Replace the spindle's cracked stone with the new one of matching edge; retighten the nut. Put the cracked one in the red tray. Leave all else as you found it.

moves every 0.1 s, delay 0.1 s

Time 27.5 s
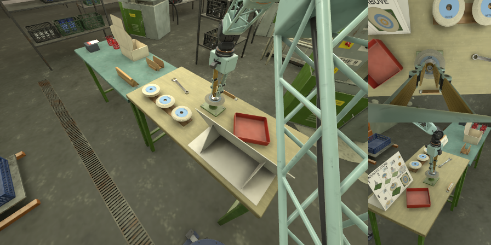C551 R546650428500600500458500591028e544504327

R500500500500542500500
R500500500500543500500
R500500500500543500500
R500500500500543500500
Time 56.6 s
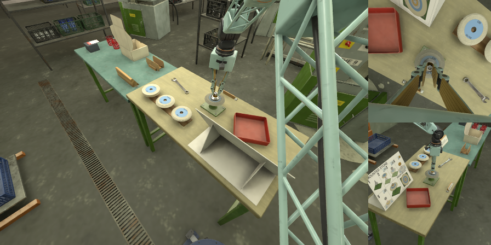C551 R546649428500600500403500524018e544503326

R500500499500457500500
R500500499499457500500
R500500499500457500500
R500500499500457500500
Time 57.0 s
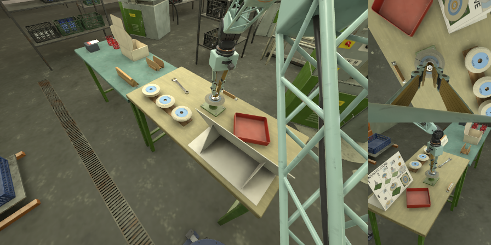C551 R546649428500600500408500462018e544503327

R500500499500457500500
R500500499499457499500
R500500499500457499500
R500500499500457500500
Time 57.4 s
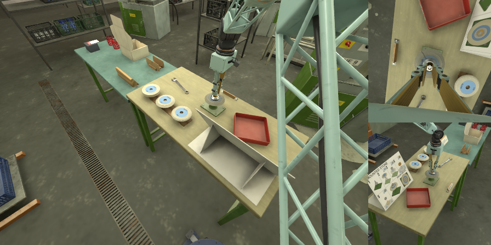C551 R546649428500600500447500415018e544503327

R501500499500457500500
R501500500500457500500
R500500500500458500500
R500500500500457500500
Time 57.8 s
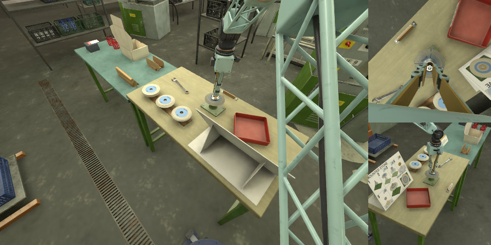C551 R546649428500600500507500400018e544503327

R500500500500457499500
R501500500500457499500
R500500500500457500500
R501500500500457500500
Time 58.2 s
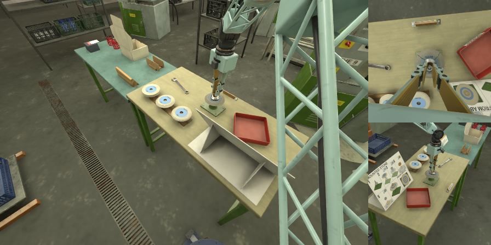C551 R546648428500600500564500423018e544503327

R500500500500457500500
R500500500500458500500
R500500500500470500500
R500500500500486500500
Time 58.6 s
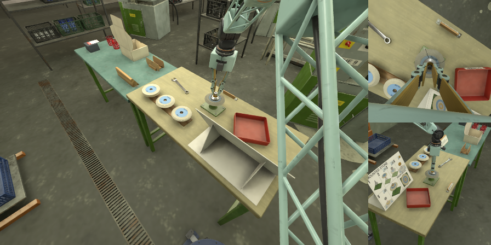C551 R546648428500600500596500473018e544503327

hold
hold
R500500500500500500510
hold
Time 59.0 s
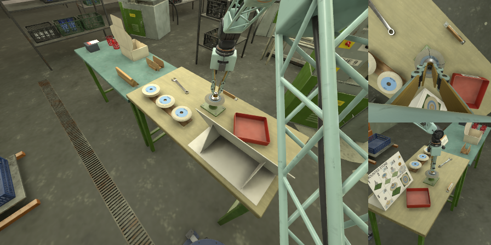C551 R546648428500600500598500479018e544503327

hold
hold
R500500500500501500500
R500500500500513500500
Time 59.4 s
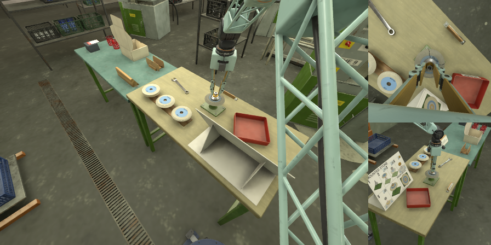C551 R546648428500600500598500479028e544503327

R500500500500529500500
R500500500500540500500
R500500500500543500500
R500500500500543500500
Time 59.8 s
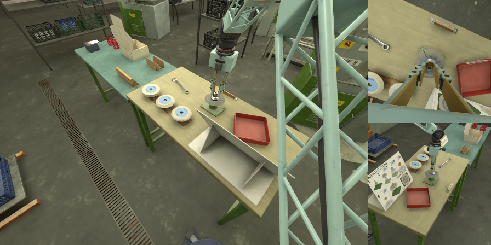C551 R546648428500600500575500434028e544503327

R500500500500543500500
R500500500500543499500
R500500500500543499500
R500500500500543500500
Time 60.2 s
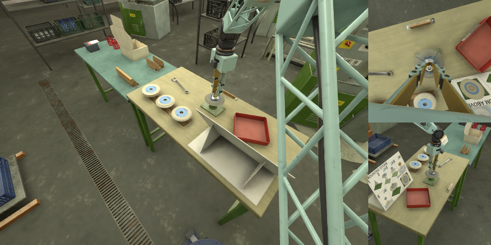C551 R546648428500600500522500403028e544503327

R500500500500543500500
R500500500500543500500
R499500500500543500500
R500500500500543500500
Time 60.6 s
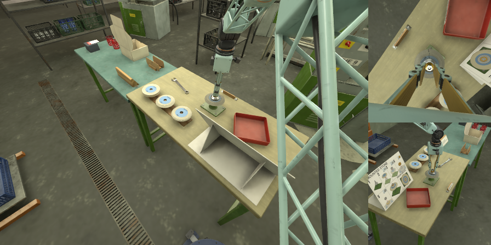C551 R546648428500600500468500405028e544503327

R500500500500542500500
R500500500500542500500
R500500500500543500500
R500500500500543500500
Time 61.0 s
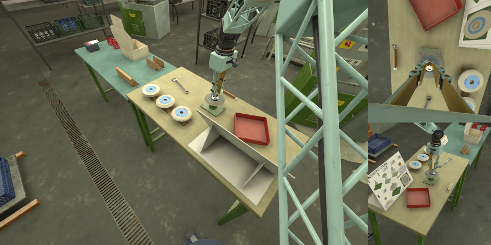C551 R546648428500600500415500448028e544503327

R500500500500543500500
R500500500500543500500
R500500500500543500500
R500500500500543500500
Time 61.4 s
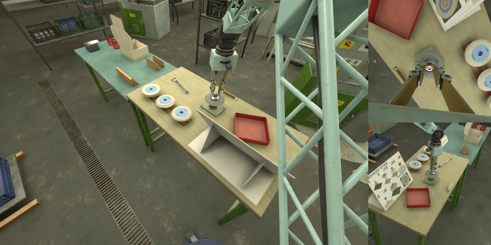C551 R546648428500600500400500507028e544503327

R500500500500543500500
R500500500500543500500
R500500500500543500500
R500500500500542500500
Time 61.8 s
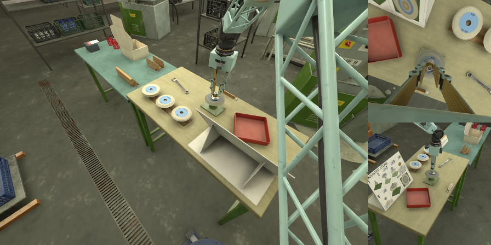C551 R546648428500600500423500564028e544503327

R500500500500542500500
R500500500500543500500
R500500500500543500500
R500500500500543500500
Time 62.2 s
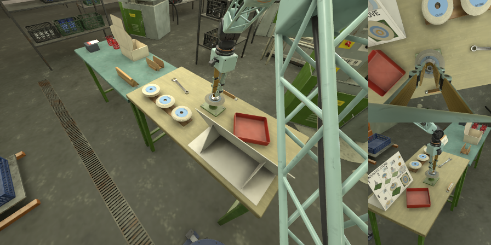C551 R546648428500600500475500597028e544503327

R500500500500543500500
R500500500500543500500
R500500500500543500500
R500500500500542500500
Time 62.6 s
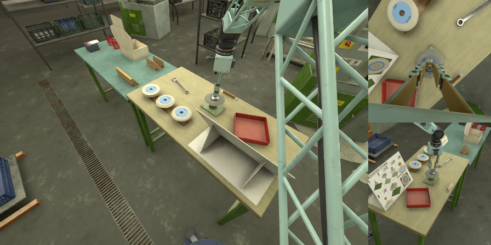C551 R546648428500600500537500593028e544504327

R500500500500539500500
R500500500500524500500
hold
hold
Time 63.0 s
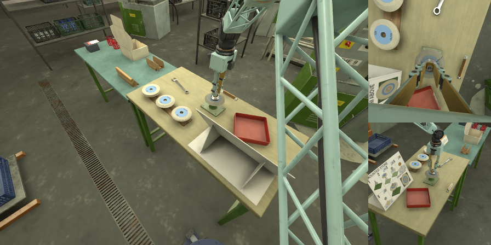C551 R546648428500600500568500573028e544504327

R500500500500499500483
hold
hold
hold
hold
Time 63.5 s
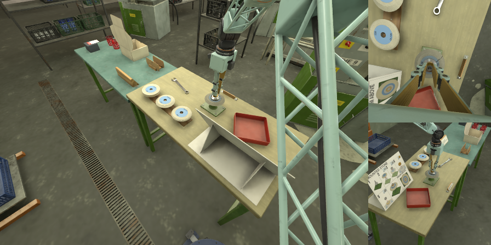C551 R546648428500600500567500574018e544504327

hold
R500500500500496500492
R500500500500482500500
R500500500500467500500
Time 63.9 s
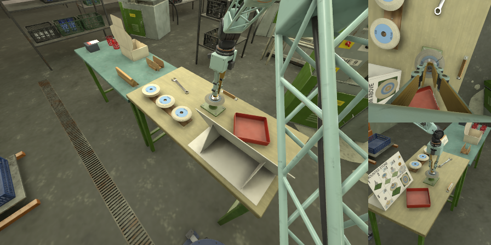C551 R546648428500600500559500581018e544504327

R500500500500459500500
R500500500500458500500
R500500500500458500500
R500500500500458500500
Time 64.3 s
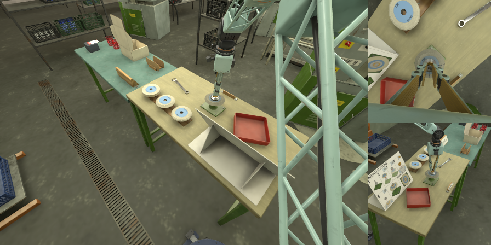C551 R546648428500600500503500600018e544504327

R500500500500458500500
R500500500500458500500
R500500500500458500500
R500500499500458500500
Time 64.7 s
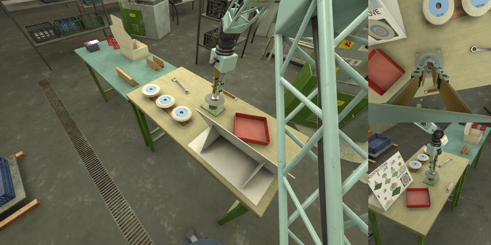C551 R546648428500600500445500584018e544503327

R500500499500458500500
R500500499500458500500
R500500500500458500500
R500500500500458500500
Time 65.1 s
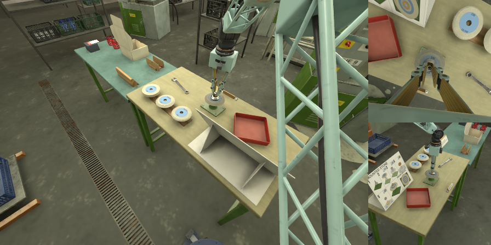C551 R546648428500600500407500537018e544503327

R500500499500458500500
R500500499500459500500
R500500499499459500500
R500500500499458500500
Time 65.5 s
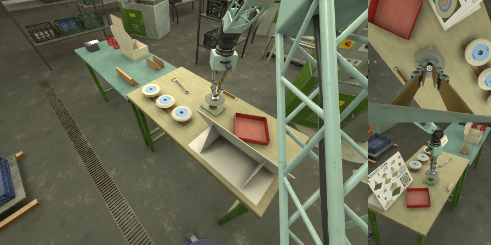C551 R546648428500600500402500478018e544503326

R500500499500458500500
R500500499500458500500
R500500499500458500500
R500500500499458500500
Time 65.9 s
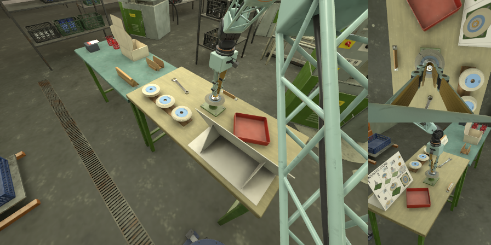C551 R546648428500600500433500426018e544503326

R500500500500458500500
R500500500500458500500
R500500499500458500500
R500500500500458500500
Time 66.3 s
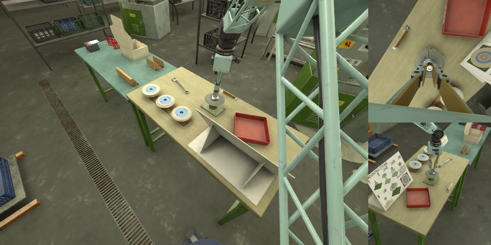C551 R546648428500600500488500401018e544503326

R500500500500458500500
R500500500500458500500
R500500500500459500500
R500500500500458500500
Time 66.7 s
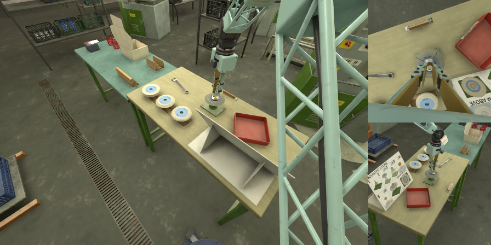C551 R546648428500600500546500411018e544503327

R500499500500458500500
R500499500501460500500
R500499500500474500500
R500499500500489500500
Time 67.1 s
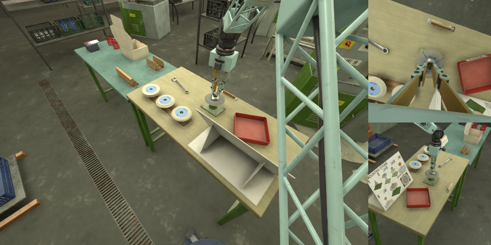C551 R546648428500600500585500447018e544503327

R500500500
hold
hold
R500499500
R500498500
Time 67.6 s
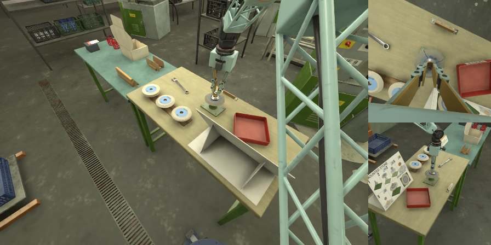C551 R546648428500600500586500448018e544503326

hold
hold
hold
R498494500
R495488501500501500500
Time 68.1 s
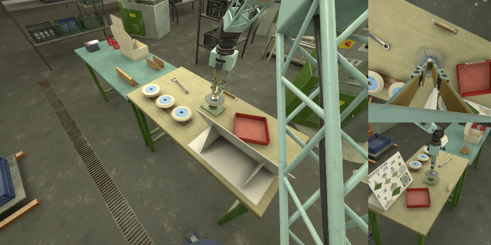C551 R546647428500600500586500448018e544503326

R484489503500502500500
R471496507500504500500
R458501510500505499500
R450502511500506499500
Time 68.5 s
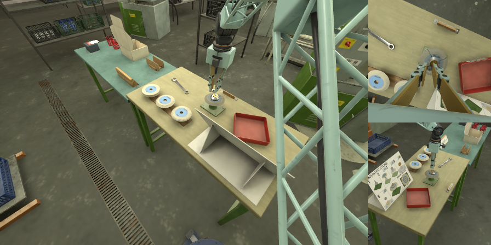C551 R538644430500600500583500445019e538503327

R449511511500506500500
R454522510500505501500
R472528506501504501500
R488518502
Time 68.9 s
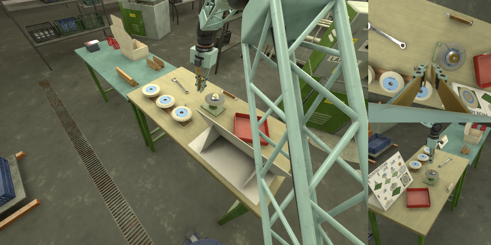C551 R518650434501600499579499438010e527511331

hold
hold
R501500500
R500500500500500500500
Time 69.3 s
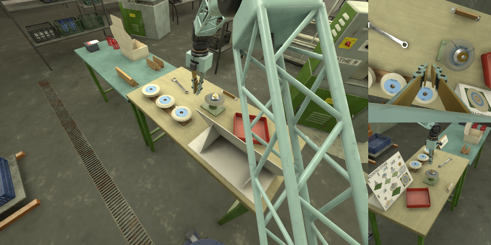C551 R517653434500600500578500437010e527511331

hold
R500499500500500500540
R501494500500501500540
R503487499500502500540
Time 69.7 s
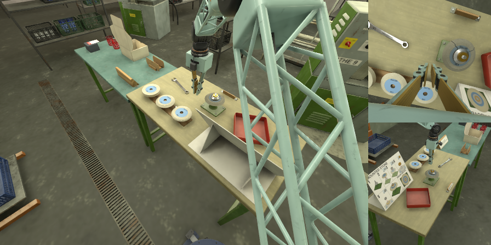C551 R517652434500600500578500437014e527511331

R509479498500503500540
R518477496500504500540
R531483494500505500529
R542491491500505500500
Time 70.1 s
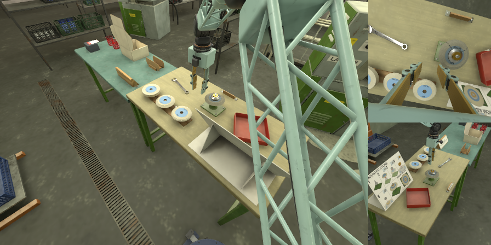C551 R522644433501600501575500434071e531505327

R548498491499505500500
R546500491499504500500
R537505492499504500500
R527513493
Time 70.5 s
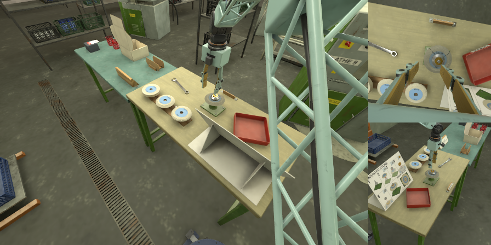C551 R540643429500600500570500429078e542502325

R515523497500502499500
R506529499
R500526500
R499518500
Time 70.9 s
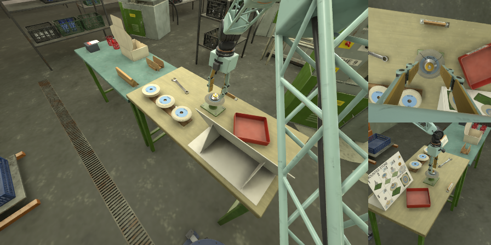C551 R546653428500600500568500427078e544506328

R499508500
R500504500
hold
R500499500500500500468
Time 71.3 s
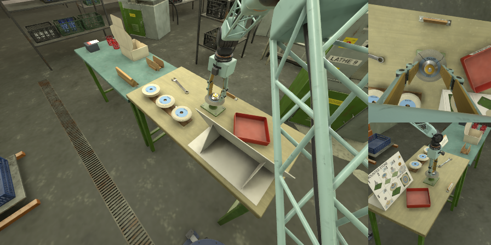C551 R546656428500600500568500427078e544507329

hold
hold
hold
hold
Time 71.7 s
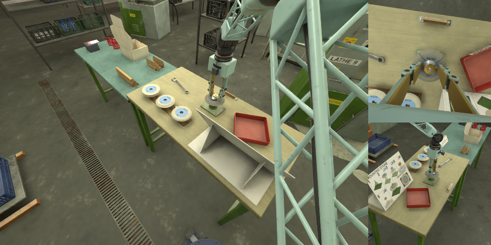C551 R546656428500600500568500427055e544507329

hold
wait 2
R500494500
R500488500
R500479500
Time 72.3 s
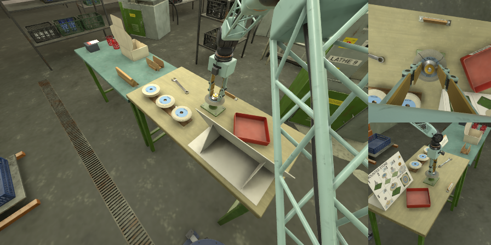C551 R546655428500600500568500427055e544506328

R500474500
R503473500
R509477501
R519487502499502500500
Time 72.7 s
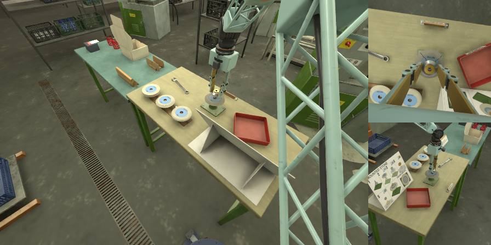C551 R547645428501600500568500427055e544501325

R529495504499504500500
R540499506500505500500
R548500507501505500500
R551504506501505500500
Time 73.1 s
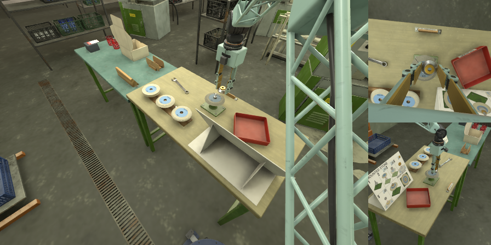C551 R560643430500600499564499423055e553504326

R549510506500505500500
R540521505500505499500
R530531505
R517542503501502498500
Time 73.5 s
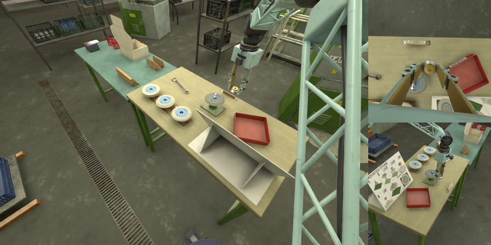C551 R578649432499600499559500419055e563511330

R508548501
R502549500
R499543499
R498533500
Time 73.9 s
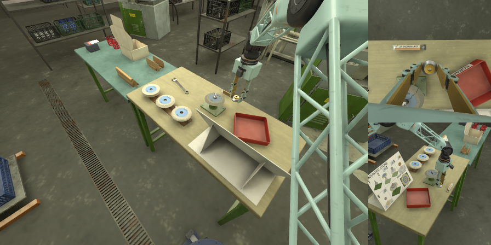C551 R582668433500600499558499418055e565521336

R499523500
R500515500
R500511499
hold
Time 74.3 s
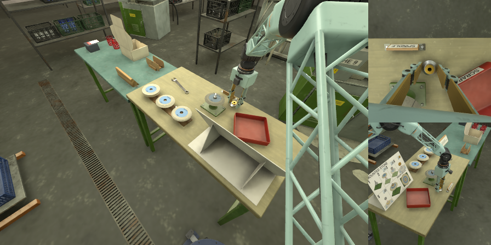C551 R582678433501600500558499419055e565525339

hold
hold
R499501500500500500517
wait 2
R500501500
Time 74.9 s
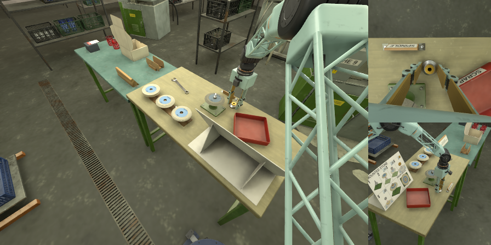C551 R582679433501600500558499419055e565525339

hold
hold
hold
hold
hold
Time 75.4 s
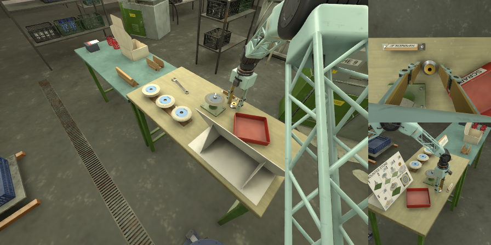C551 R582679433501600500558500419072e565525339

hold
R500498500
R500492500
R500482500
R500468500
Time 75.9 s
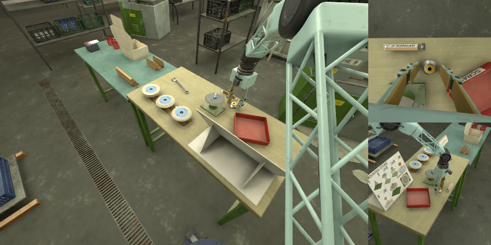C551 R582675433501600500558500419072e565523337

R500457500
R498449500
R494447499499501500540
R483453498499502500540
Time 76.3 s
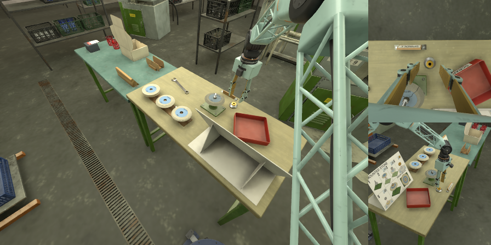C551 R581656432501600501558500418072e563512331

R471462496499503500540
R458477495499505500540
R449488494499506500540
R445498493499506500540
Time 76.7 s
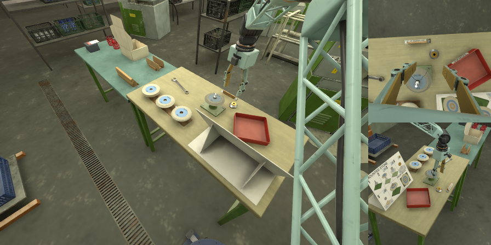C551 R565644430501600500552500415109e554504327

R448502493499505500540
R458511494499504501540
R471522496500503501530
R485534498
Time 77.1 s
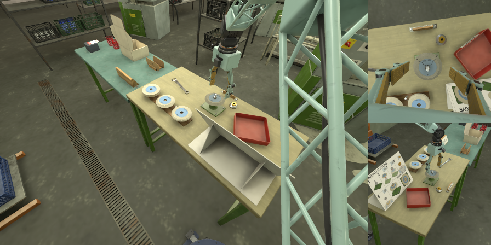C551 R547649428502600500547499411152e544504327

R494540499
R499535501
R501525500
R501510500
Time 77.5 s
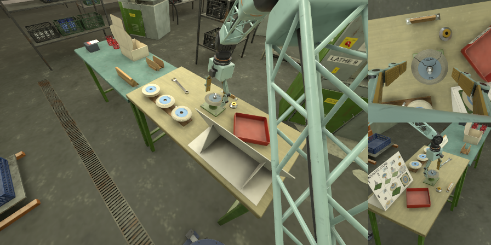C551 R546662428501600500546499411154e543510332

hold
hold
R499499499500500500464
hold
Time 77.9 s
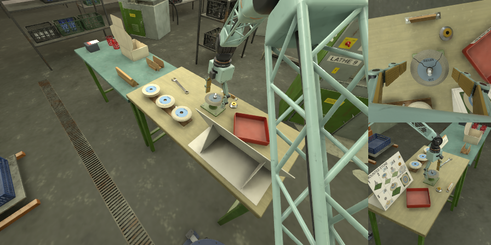C551 R546663428501600500546500411154e544510332

hold
hold
hold
hold
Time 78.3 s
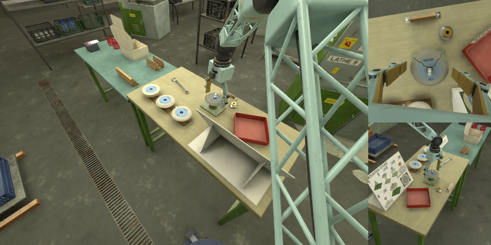C551 R546663428501600500546500411141e543510332

hold
hold
hold
hold
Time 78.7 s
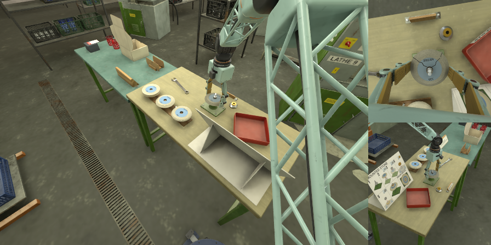C551 R546663428501600500546500411128e543510332

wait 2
R500492500
R500483500
R500473500
R500467500
R501466500
